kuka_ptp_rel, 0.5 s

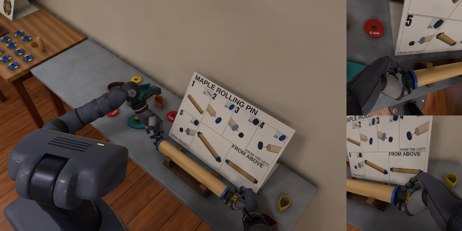R joints 32 64 -54 124 47 -33 76, 472 -127 860, 0 71 -70, 100 1 1, 18, tips 14 23 124, 15 68 124, 6 44 64, -9 41 58, -21 41 52. L joints 30 50 -25 98 88 -88 57, 468 223 859, -49 -71 -50, -71 -1 71, 18, tips 16 -24 124, 15 -69 125, 7 -44 64, -10 -41 57, -21 -40 52. Torso joints 635. Base. Camera 20 -274 1795, 48 44 -76, 68 -73 0

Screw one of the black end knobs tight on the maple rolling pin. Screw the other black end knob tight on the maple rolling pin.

R: PTP_REL {A1 7.27, A2 -1.90, A3 -2.42, A4 -3.78, A5 15.93, A6 -8.88, A7 -4.61}
R: GRIP(3.2)
R: SET_thumb({thumb_x 1.1, thumb_y 0.6, thumb_z 0.0})
R: SET_middle({middle_x 0.0, middle_y 1.0, middle_z -1.5})
R: SET_ring({ring_x -0.1, ring_y 1.1, ring_z -1.0})
R: SET_little({little_x -0.4, little_y 1.3, little_z -1.1})
L: PTP_REL {A1 -8.74, A2 3.79, A3 5.38, A4 9.15, A5 -4.09, A6 12.10, A7 -4.58}
L: GRIP(2.9)
L: SET_ring({ring_x -0.7, ring_y -0.9, ring_z -0.6})
